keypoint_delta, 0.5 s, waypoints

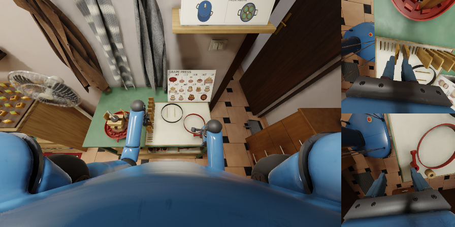R 218 760 225, 0 100 0, 3 0 100, 67. L -181 753 342, 0 100 0, 3 0 100, 22. Base. Head 0 61. Camera 936, 0 87 49, 100 0 0

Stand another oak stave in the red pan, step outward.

R500500500 L509505495499500499502500499 B500500500
